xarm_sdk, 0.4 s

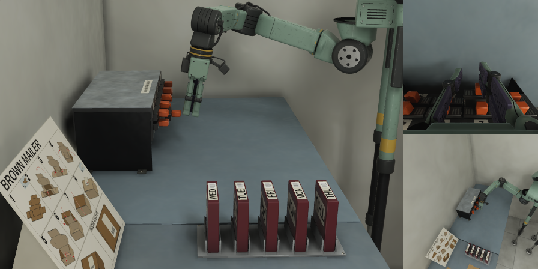R 660 334 124, 17 5 -99, -26 96 0, 33. Base. Camera 263 1783 549, 23 -92 -32, -97 -24 0
arm.set_servo_cartesian([660.0, 334.4, 123.8, 179.8, 9.9, -164.7])
arm.set_gripper_position(233)
base.move(0.0, 0.0, 0.0)

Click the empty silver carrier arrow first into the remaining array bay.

arm.set_servo_cartesian([700.8, 345.1, 122.8, 180.1, 10.2, -165.1])
base.move(-0.3, 0.0, 0.0)
